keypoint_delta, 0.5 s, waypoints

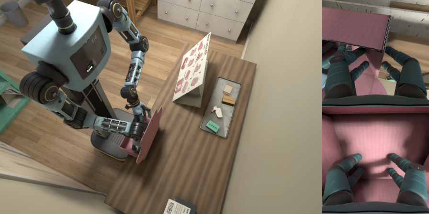R -115 1095 325, 0 100 0, 38 0 93, 56, tips 19 -36 131, 19 37 131, -19 37 131, -19 -36 131. L -89 1060 464, 38 84 -38, 37 24 90, 37, tips 19 26 131, 19 -27 130, -19 -22 130, -19 23 130. Base. Camera 1113, 0 89 46, 100 0 0

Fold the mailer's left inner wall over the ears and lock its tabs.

R499513500497499490506500510t499498500i500509501m500500501r500500500 L497523491501494497521514546t500491498i500512497m500512497r500488497 B500500500
